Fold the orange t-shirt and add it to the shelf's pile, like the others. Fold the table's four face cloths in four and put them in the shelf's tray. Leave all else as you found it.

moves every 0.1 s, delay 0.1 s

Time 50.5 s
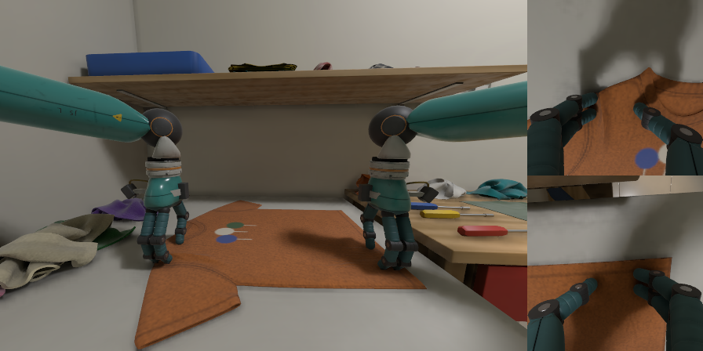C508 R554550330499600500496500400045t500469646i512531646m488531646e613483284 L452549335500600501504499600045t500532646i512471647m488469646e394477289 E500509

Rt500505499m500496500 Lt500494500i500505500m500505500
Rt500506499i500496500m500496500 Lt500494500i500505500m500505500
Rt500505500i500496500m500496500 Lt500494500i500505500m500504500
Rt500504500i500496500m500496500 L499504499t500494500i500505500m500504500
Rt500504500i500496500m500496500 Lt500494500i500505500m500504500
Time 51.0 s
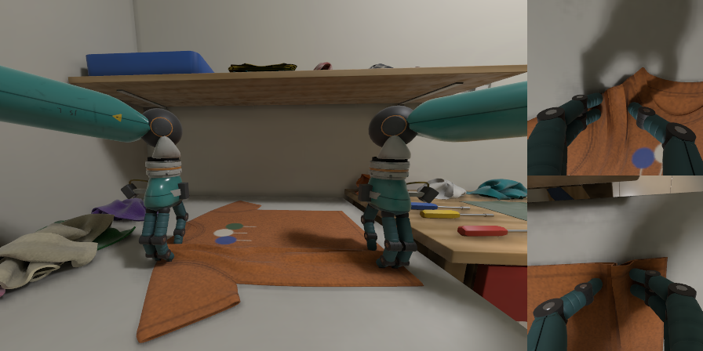C508 R554550330499600500496500400033t500476645i512525646m488526646e613483284 L452549335500600501504499600031t500524646i512477647m488475646e394477289 E500509

R501504500t500505500i500496500m500496500 Lt500495500i500505500m500504500
Ri500496500m500496500 Lt500495500i500505500m500504501
Rt500504501i500496501 Lt500495500i500505500m500504501
Rt500504501m500497501 Lt500495500i500505500m500504500
Rt500505500i500496501m500497501 Lt500495500i500505500m500505500
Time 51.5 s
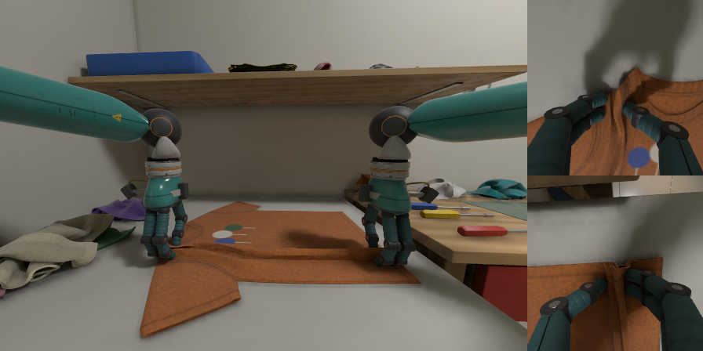C508 R554550330499600500496500400022t500481646i512520646m488521646e614483284 L452549335500600501504499600018t500517645i512484647m488481647e393477289 E500509

Rt500506500i500495501m500496501 Lt500495500i500505500m500505500
R500503500t500506499i500495500m500495500 L500503500t500495500i500505500
Rt500505500i500495500m500495500 Lt500495500i500505500m500504500
Rt500505500i500495500m500495500 L499504500t500495500i500506500m500504500
Rt500505500i500495500m500496500 L499504500t500495500i500506499m500505500
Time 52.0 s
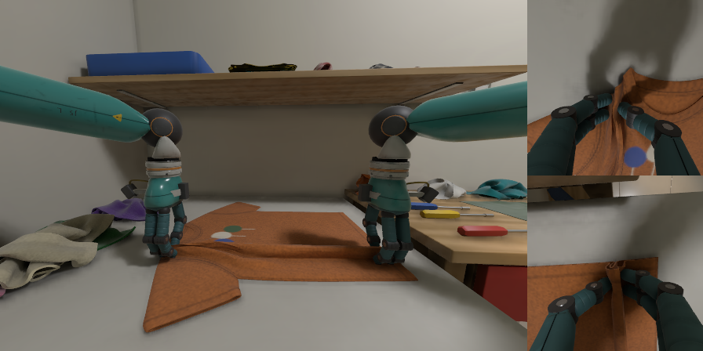C508 R554550330499600500496500400009t500489645i512514646m488516646e614483284 L452549335500600501504499600006t500511645i512489647m488486646e394477290 E500509

R501504500t500505500i500495500m500496500 Lt500500499i500507499m500505500
Rt500505500i500495500m500496500 L499504500i500507499m500506500
Rt500505500i500495500m500496500 Lt500500499i500507499m500506499
Rt500501499i500495500m500495500 Lt500499500i500502499m500506500
R501504500i500499499m500495500 Lt500499500m500506500
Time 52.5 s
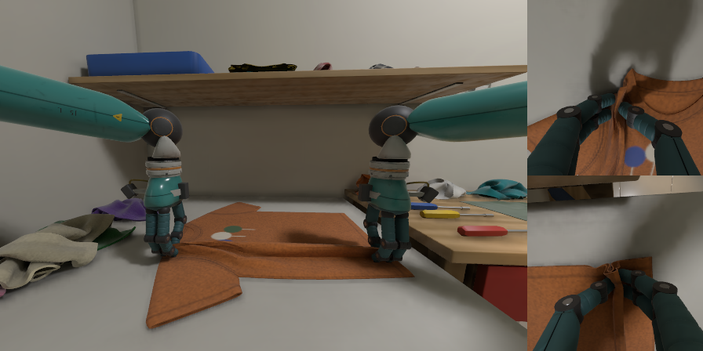C508 R554550330499600500496500400001t500493647i512510647m488511647e614483284 L452549335500600500504500600004t500513646i512493648m488490647e394477290 E500509

Ri500499499m500494500 L499503500m500506500
Rm500494500 Lt500492497i500508497m500506497
Rt500501500m500494500 Lt500479490i500519492m500515492
R501503500t500513494i500491496m500491496 Lt500468481i500527485m500523486
Rt500525486i500481491m500482490 Lt500466478i500529483m500526484
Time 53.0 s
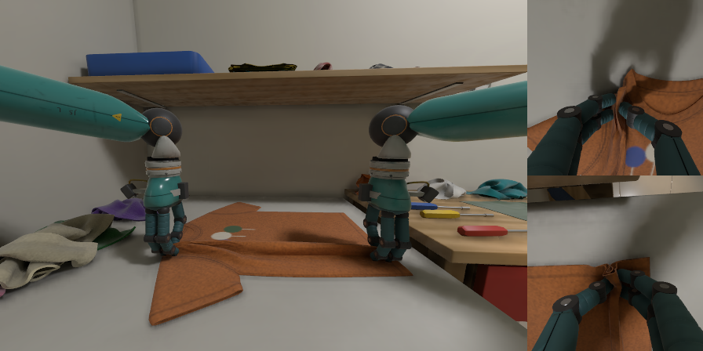C508 R554550330499600500496500400000t500491646i512509646m488506647e614483284 L452549335500600500504500600002t500512646i512494647m488493647e394477289 E500509

Rt500534477i500474486m500475484 L500504500m500526485
hold
R500504500 Lt500467479
Rt500531478
Rm500475486
hold
hold
R501504500
hold
hold
hold
hold
R501503500
hold
hold
R501504500 L499503500
hold
hold
L500504500
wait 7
R501499500 L499499500
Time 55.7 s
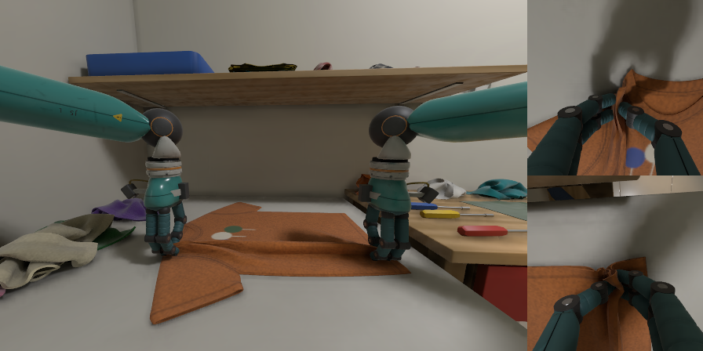C508 R554550330499600500496500400000t500494645i512506645m488506646e614483284 L452549335500600500504500600001t500512645i512494647m488493647e394477290 E500509

R501495499 L499495499
R500489499 L500489499
R500483499 L500484499
R500480499 L499481499
R500480499 L499480499
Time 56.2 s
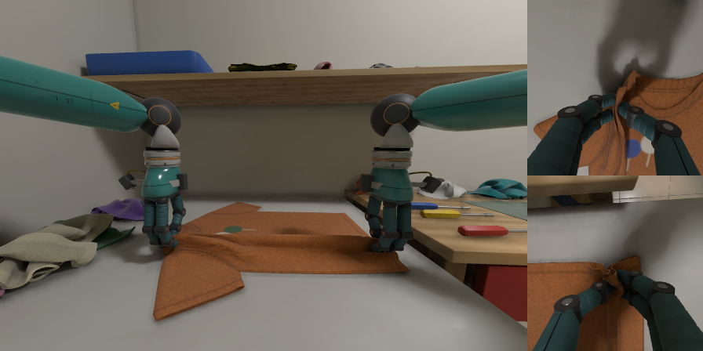C508 R554541329500600500494500400000t500494645i512506645m488506646e614477283 L452540336500600500506500600001t500512645i512494647m488493647e392471291 E500509

R499480499 L500479499
R499479499 L500480499499501500500
R500479499500501500500 L500480499
R500480498 L499480499
R500481499 L500481499
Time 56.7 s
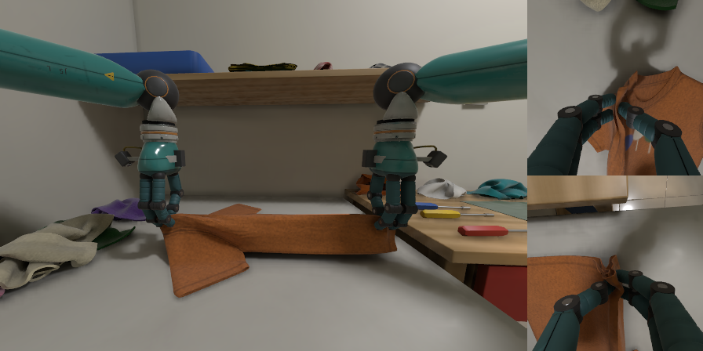C508 R554530329500600500493500400000t500494645i512506645m488506646e614472283 L451529335500600499507501600001t500512645i512494647m488493647e391466291 E500509

R500483499 L500482499
R500486499 L500486499
R500490499 L500490499
R500495500
L500499500
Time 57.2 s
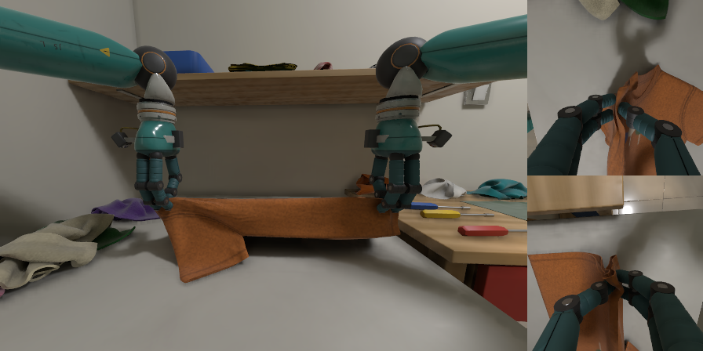C508 R554523328500600500493500400000t500494645i512506645m488506646e614470283 L451522335500600499507501600001t500512645i512494647m488493647e391463291 E500509

R500500500
hold
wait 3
R500495499 L500496499501500500500
R500490498501500499500 L500490498
R500484497503500499500 L499484497502500500500
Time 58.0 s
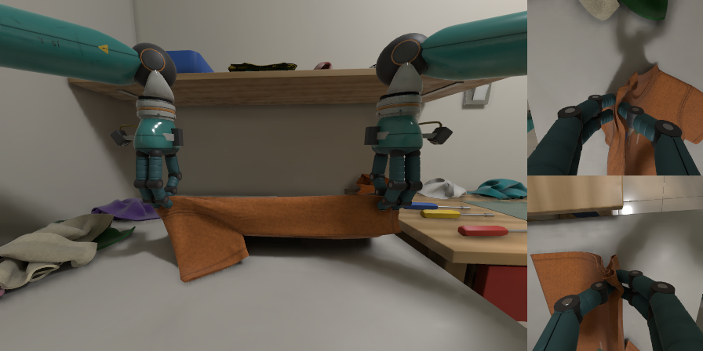C508 R554521328500600501494501400000t500494645i512506645m488506646e614468283 L452520334500600500507500600001t500512645i512494647m488493647e391462290 E500509

R500480496503500500500 L499481496503500500500
R499477495503500500500 L500478495504500500500
R499476494503500500500 L500476495503500500500
R500475494503500500500e505485494 L500475494503500500500
R500475495503500500500 L500475494503499500500e496485494
